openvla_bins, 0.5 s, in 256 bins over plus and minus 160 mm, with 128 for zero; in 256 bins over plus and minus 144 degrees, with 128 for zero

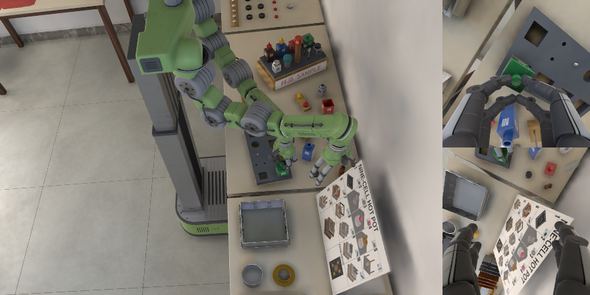R 395 78 1458, 11 56 82, 88 -43 18, 126, tips 18 -74 147, 18 74 147, -18 74 147, -18 -74 147. L 275 59 1786, 13 54 83, -63 -60 49, 12, tips 18 14 146, 18 -14 146, -18 -7 143, -18 6 143. Base. Camera 1612, -11 -57 -82

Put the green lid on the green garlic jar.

128 128 128 128 128 128 255 128 128 128 128 128 128 128 128 128 128 128 128 129 130 131 128 128 128 0 128 133 130 128 120 131 128 125 129 128 131 129 128 128 128
